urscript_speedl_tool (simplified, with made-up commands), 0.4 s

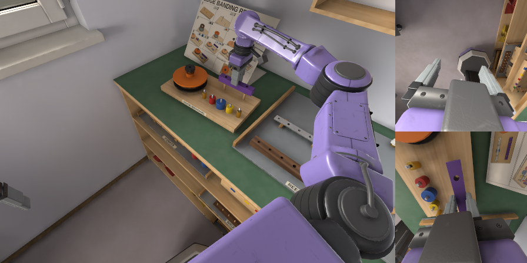R 160 478 636, 0 100 0, 64 0 77, 25. L -433 431 104, 0 100 0, 85 0 52, 94. Base. Head -31 52. Camera 1381, 0 79 61, 100 0 0

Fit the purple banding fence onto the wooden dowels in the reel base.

right: speedl(in_tool([0.001, -0.003, 0.009, 0.00, 0.00, 0.00]), a=5)
right: rq_move(255)
left: speedl(in_tool([0.000, 0.000, 0.000, 0.00, 0.00, 0.00]), a=5)
left: rq_move(0)
set_base([0.000, 0.000, 0.000])
set_head([0.00, 0.00])
